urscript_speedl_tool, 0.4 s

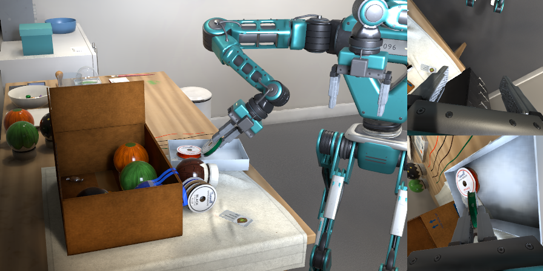R 52 574 1314, -73 68 1, 68 73 -1, 13. L 345 374 1055, 0 100 0, 89 0 -45, 94. Camera 653, 1 39 92, 100 -1 0

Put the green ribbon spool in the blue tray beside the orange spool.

speedl(in_tool([-0.002, 0.028, 0.024, 0.01, 0.00, 0.00]), a=5) # right
rq_move(110) # right
speedl(in_tool([0.000, 0.000, 0.000, 0.00, 0.00, 0.00]), a=5) # left
rq_move(0) # left
